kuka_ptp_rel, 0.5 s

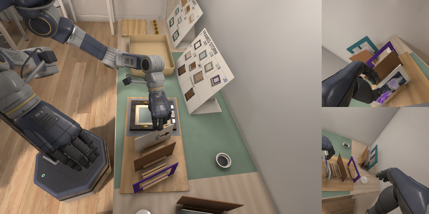R joints -63 83 53 105 -69 -97 -31, 486 -91 355, 0 0 -100, 100 0 0, 96, tips 15 -12 123, 21 106 124, 4 106 125, -13 107 122, -28 104 102. L joints 39 50 -49 81 61 -75 -29, 584 165 165, 7 -11 -99, -68 72 -13, 15, tips 15 -32 125, 24 -62 125, 6 -62 125, -10 -40 66, -21 -40 59. Torso joints 608. Base. Camera 732 -179 765, -22 57 -79, 89 45 8

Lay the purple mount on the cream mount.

R: PTP_REL {A1 -0.08, A2 -0.03, A3 -0.04, A4 0.06, A5 -0.03, A6 -0.01, A7 0.02}
L: PTP_REL {A1 -21.44, A2 13.21, A3 -1.97, A4 -16.11, A5 -9.45, A6 4.03, A7 21.36}
L: GRIP(15.9)
